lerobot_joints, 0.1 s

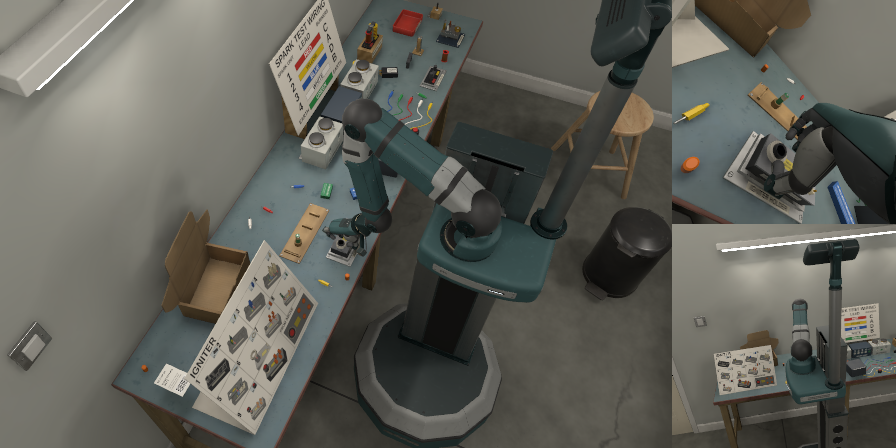R joints 101 63 134 -55 -7, 2 -366 59, -8 -1 -100, -9 -100 2, 24, tips 16 20 106, 16 74 107, 6 44 73. Torso joints 791. Base. Camera 933 35 1614, -52 -24 -82, -41 91 0
{"j1.pos": 100.6, "j2.pos": 62.8, "j3.pos": 133.7, "j4.pos": -54.8, "j5.pos": -7.1, "grip.pos": 25, "thumb_x.pos": 16.1, "thumb_y.pos": 20.1, "thumb_z.pos": 106.4, "index_x.pos": 16.5, "index_y.pos": 73.9, "index_z.pos": 107.5, "middle_x.pos": 6.2, "middle_y.pos": 43.7, "middle_z.pos": 73.3, "t1.pos": 790.7, "forward.pos": 0.0, "left.pos": 0.0, "turn_left.pos": 0.0}

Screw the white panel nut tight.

{"j1.pos": 100.6, "j2.pos": 60.3, "j3.pos": 135.3, "j4.pos": -53.8, "j5.pos": -7.1, "grip.pos": 25, "thumb_x.pos": 16.2, "thumb_y.pos": 20.3, "thumb_z.pos": 106.4, "index_x.pos": 16.0, "index_y.pos": 73.8, "index_z.pos": 108.1, "middle_x.pos": 6.3, "middle_y.pos": 43.6, "middle_z.pos": 74.1, "t1.pos": 790.6, "forward.pos": 0.1, "left.pos": 0.0, "turn_left.pos": 0.0}
